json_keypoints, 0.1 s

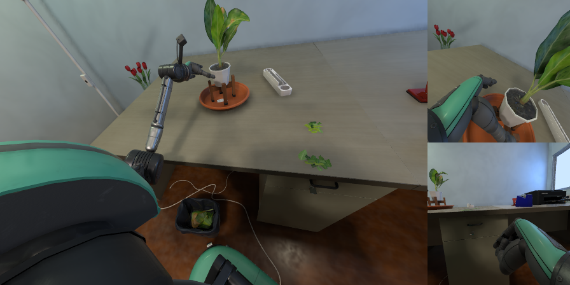R 350 -235 678, 42 71 -57, 86 -10 51, 0, tips 21 44 81, 18 47 124, 7 44 75, -10 40 66, -22 39 60. L 682 527 918, 78 -36 -52, -43 -90 -1, 96, tips 15 23 117, 21 -116 120, 4 -117 119, -13 -118 116, -29 -115 95. Base. Head 38 36. Camera 179 54 1180, 46 50 -73, 60 -79 -16
{"right": {"points": [299.9, -319.7, 745.6, 341.8, -233.6, 672.6, 358.9, -235.7, 682.7], "thumb": [20.9, 43.5, 80.7], "index": [17.5, 47.4, 124.4], "middle": [6.5, 43.7, 74.8], "ring": [-10.2, 39.9, 66.2], "little": [-22.3, 38.8, 59.7]}, "left": {"points": [588.4, 570.8, 979.5, 656.8, 474.9, 917.1, 706.5, 579.8, 918.2], "thumb": [15.2, 22.9, 117.2], "index": [21.1, -115.7, 119.7], "middle": [3.9, -117.2, 118.7], "ring": [-12.5, -117.7, 115.6], "little": [-28.5, -114.7, 94.6]}, "base": [0.0, 0.0, 0.000], "head": [0.664, 0.628]}

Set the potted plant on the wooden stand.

{"right": {"points": [300.0, -319.7, 745.6, 341.8, -233.7, 672.5, 359.0, -235.7, 682.7], "thumb": [21.5, 43.9, 80.9], "index": [17.6, 46.8, 124.2], "middle": [6.5, 43.7, 74.7], "ring": [-10.1, 40.0, 66.7], "little": [-22.0, 38.6, 60.0]}, "left": {"points": [547.8, 591.3, 993.0, 615.7, 495.1, 930.6, 665.8, 599.7, 931.6], "thumb": [14.9, 24.0, 116.4], "index": [21.6, -119.5, 116.8], "middle": [4.0, -117.2, 118.6], "ring": [-12.9, -117.8, 115.6], "little": [-28.2, -114.2, 94.6]}, "base": [0.0, -0.1, 0.000], "head": [0.662, 0.628]}
